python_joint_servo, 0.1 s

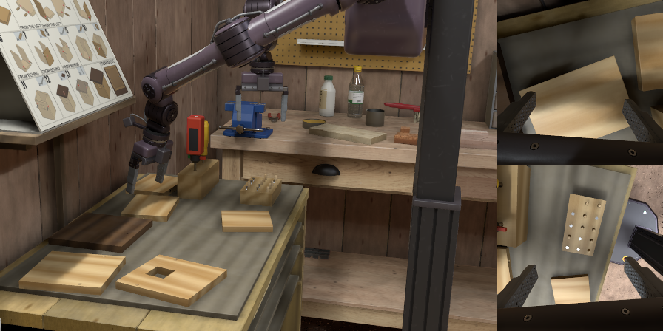R joints 93 23 -111 112 -70 -5 68, 371 -54 249, -1 0 -100, -94 -34 0, 110. L joints 59 16 -85 43 -50 -19 93, 628 139 85, 25 -6 -97, -24 -97 -1, 110. Torso joints 944. Base. Camera -108 1699 595, 27 -93 -26, -96 -29 2
right.servo_j([1.616, 0.395, -1.937, 1.960, -1.230, -0.091, 1.195])
right.gripper.move(0.110)
left.servo_j([1.038, 0.279, -1.475, 0.751, -0.866, -0.330, 1.622])
left.gripper.move(0.110)
torso.move(0.944)
base.move(0.000, 0.000, 0.000)

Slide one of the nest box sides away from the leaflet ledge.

left.servo_j([1.033, 0.277, -1.477, 0.743, -0.859, -0.327, 1.617])
